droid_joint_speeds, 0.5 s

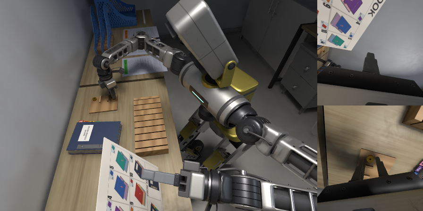R joints 105 79 -99 109 -86 94 -158, 384 -385 43, -1 0 -100, -14 99 0, 32. L joints 34 102 -16 131 -55 6 -80, 433 224 318, 78 -63 2, 25 34 90, 0. Torso joints 240. Base. Camera 470 391 728, -29 -61 -74, -88 47 -5

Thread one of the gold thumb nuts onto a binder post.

[-0.07, 0.00, -0.03, 0.01, -0.05, -0.09, 0.00, 0.71, 0.00, 0.00, 0.00, 0.00, 0.00, 0.00, 0.00, 1.00, 0.000, 0.000, 0.000, 0.000]
